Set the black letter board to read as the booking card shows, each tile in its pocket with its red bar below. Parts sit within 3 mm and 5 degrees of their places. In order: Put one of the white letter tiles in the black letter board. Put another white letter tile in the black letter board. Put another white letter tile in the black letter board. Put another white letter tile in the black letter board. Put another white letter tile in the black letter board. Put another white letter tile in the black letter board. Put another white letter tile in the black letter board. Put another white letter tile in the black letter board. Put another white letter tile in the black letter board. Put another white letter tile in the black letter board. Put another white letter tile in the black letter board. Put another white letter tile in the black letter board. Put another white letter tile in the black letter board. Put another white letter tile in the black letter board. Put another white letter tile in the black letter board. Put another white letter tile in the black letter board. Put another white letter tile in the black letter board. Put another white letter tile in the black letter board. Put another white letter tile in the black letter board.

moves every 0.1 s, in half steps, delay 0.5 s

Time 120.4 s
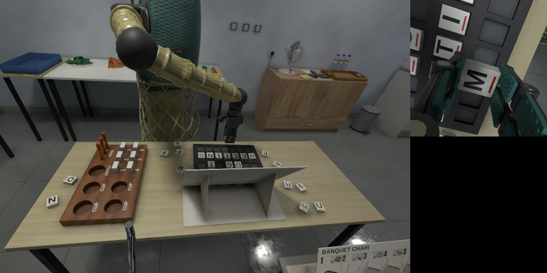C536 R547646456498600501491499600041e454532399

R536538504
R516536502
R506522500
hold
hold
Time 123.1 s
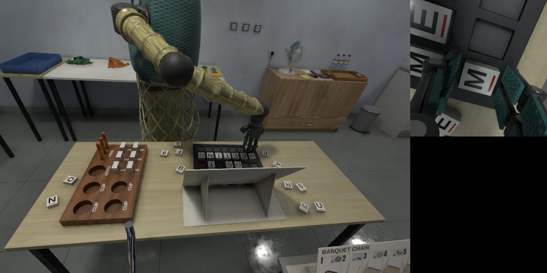C536 R576661460500600500491500600052e480549415

R399468429500480502500e397458453
R397472431500480502500
R395474433502480502500e386464461
R393474435502478502500
R391478435500478502500e382470475
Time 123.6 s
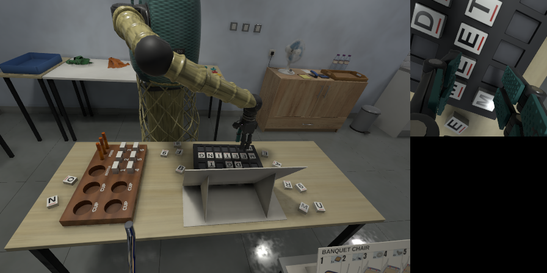C536 R556647445500600500478500598052e459534401

R391480437500480502500e380472481
R389482441500480502500e378472487
R389484443500478502500e378474493
R387488445500478502500e382476501
R385492447500480502500e382480507
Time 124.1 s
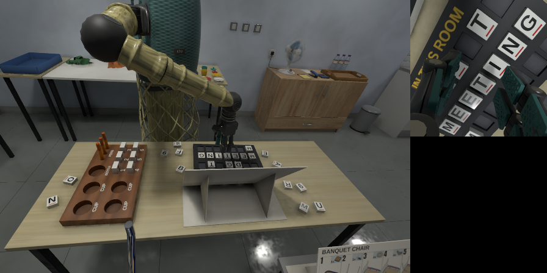C536 R531640429500600500461500592052e435525394

R383492451500480502500e378482513
R383494453500478502500e380484519
R380498457500478502500e380488525
R380500461500478500500e384488531
R378502461500480500500e380492539
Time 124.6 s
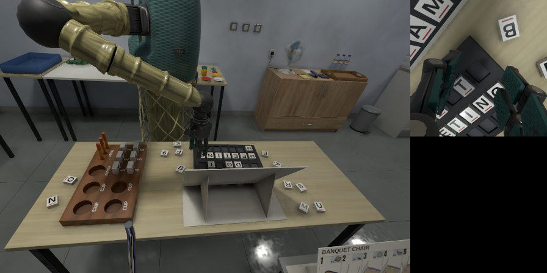C536 R500636414500600500443500582052e402519391

R378508465500480502500e386500543
R378510469500478502500e385502549
R380510471500478502500e391506553
R378514475500480502500e393510559
R376516477500480502500e395510565
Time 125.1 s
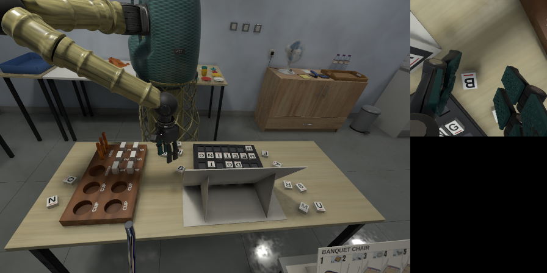C536 R467635402500600500428500569052e368515397

R376518481500480502500e401514569
R378520483500480502500e405520573
R378522483500480502500e409524577
R376526485498480502500e415528581
R376528489498480502500e419530585
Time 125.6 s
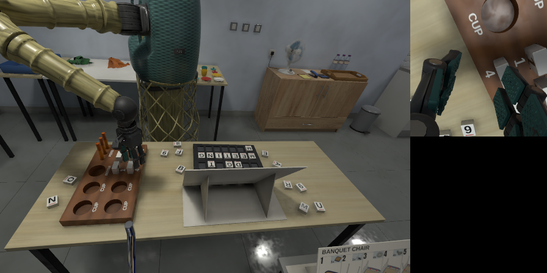C536 R434638394500600501416499554052e337516411

R382528493500480502500
R386530495500480502500
R400532497500484500500
R412536499500486500500
R432538499498490502500
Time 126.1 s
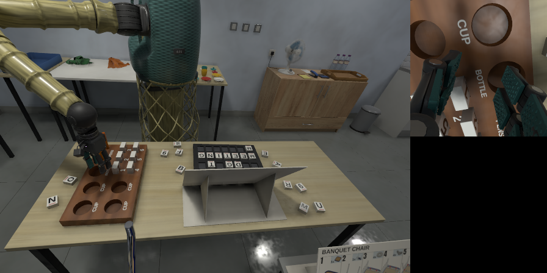C536 R400645390499600501407499536052e311522432

R452540499498492502500
R472536500
R486528500500498502500
R498514502
R502504502
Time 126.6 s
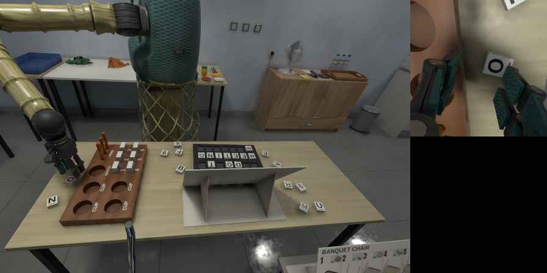C536 R372654389500600501402499521052e296530452

hold
hold
hold
hold
R500512500
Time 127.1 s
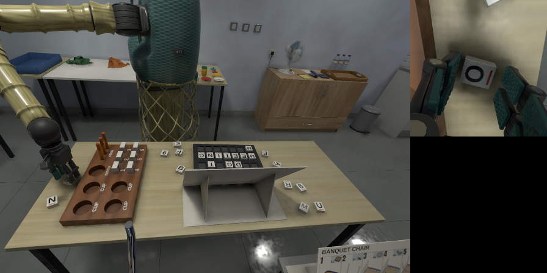C536 R366662389499600501402499518052e296531453

R500524500500498498500
R502526500
R502518500
R502508502
hold
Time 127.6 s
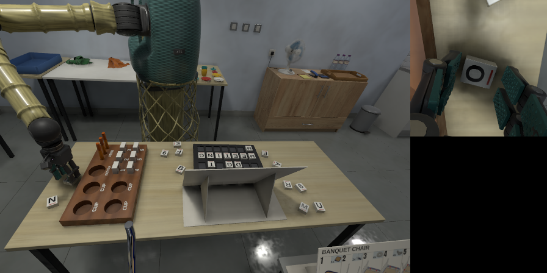C536 R366662389499600501402499518052e296531453

hold
R500500500500500500482
hold
hold
hold
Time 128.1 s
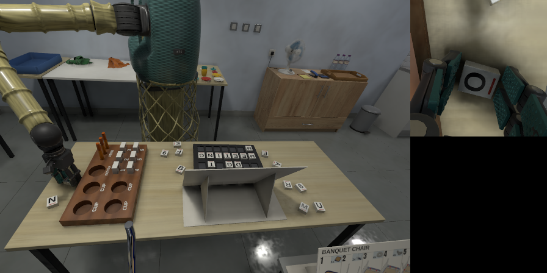C536 R366667389499600501401499517052e298530449

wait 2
R502478502500500500490
R504454502
R512432506500502500500
R528420510500504502500
R560418519500510502500
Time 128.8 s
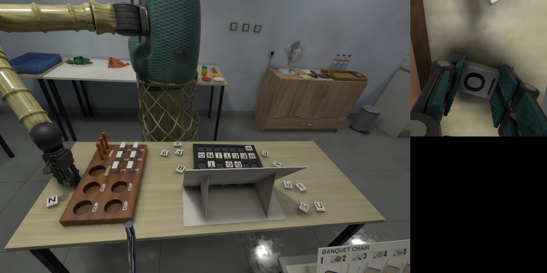C536 R366667389500600501401499517041e298530449

R590428527500514500500
R610448531502518500500
R622466537502520500500e549464421
R626480539502520500500e565466409
R626490541500520500500e573470407
